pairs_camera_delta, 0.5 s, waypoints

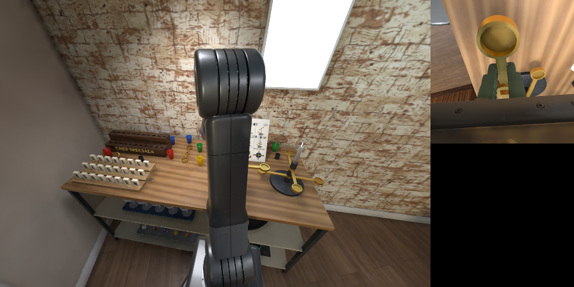R 100 102 717, 30 79 53, 10 -58 81, 13. Base. Head 9 36. Camera 1487, 0 -81 -58

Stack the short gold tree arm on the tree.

position x=+177 y=-76 z=-43 rotation rx=+0.1 ry=+4.7 rz=+2.6 grip=-13
